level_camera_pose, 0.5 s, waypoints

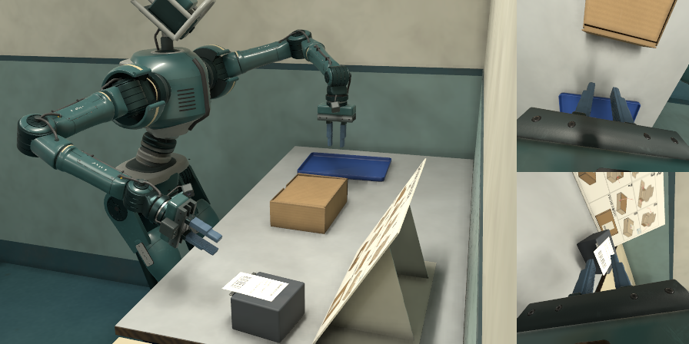R -113 569 1165, 82 39 -42, 29 -91 -28, 28. L 229 538 1793, 0 100 -1, -92 0 40, 28. Base. Camera 699, -1 33 94, 100 3 0
R472642541582539458529409472028 L557634698500600499408500540028 B500500500

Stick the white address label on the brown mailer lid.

R471646532582535455531406482028
